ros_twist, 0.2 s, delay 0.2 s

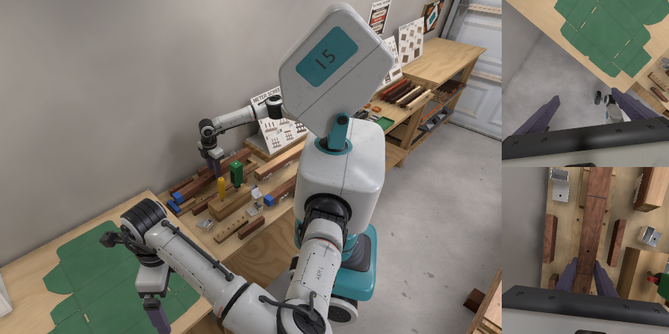R 573 -250 75, -3 -5 -100, -88 47 0, 38. L 346 455 358, 0 0 -100, 33 -94 0, 128. Base. Camera 63 718 1020, 25 -72 -64, -95 -32 -1

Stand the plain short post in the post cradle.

right_twist: {linear: {x: -0.004, y: -0.002, z: -0.016}, angular: {x: 0.00, y: 0.00, z: 0.00}}
right_gripper: {position: 0.028}
left_twist: {linear: {x: 0.000, y: 0.000, z: 0.000}, angular: {x: 0.00, y: 0.00, z: 0.00}}
left_gripper: {position: 0.128}
cmd_vel: {linear: {x: 0.000, y: 0.000}, angular: {z: 0.00}}
